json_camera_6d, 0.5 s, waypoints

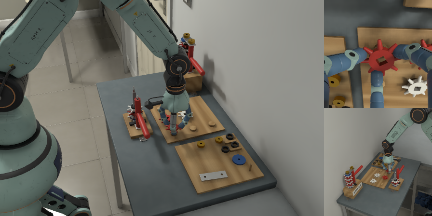R 44 62 1111, 1 79 61, 16 -60 78, 35, tips 0 -25 146, 28 15 146, -18 8 146. Base. Camera 771, 0 -79 -61
{"arm": {"position": [0.044, 0.062, 1.111], "rotation": [-0.987, -0.087, 0.136, 0.160, -0.604, 0.781], "gripper": 0.035, "thumb": [0.000, -0.025, 0.146], "index": [0.028, 0.015, 0.146], "middle": [-0.018, 0.008, 0.146]}, "base": [0.000, 0.000, 0.000]}

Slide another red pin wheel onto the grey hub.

{"arm": {"position": [0.005, -0.024, 1.072], "rotation": [-0.919, -0.235, 0.317, 0.394, -0.564, 0.726], "gripper": 0.020, "thumb": [0.000, -0.025, 0.145], "index": [0.023, 0.013, 0.145], "middle": [-0.013, 0.008, 0.144]}, "base": [0.000, 0.000, 0.000]}
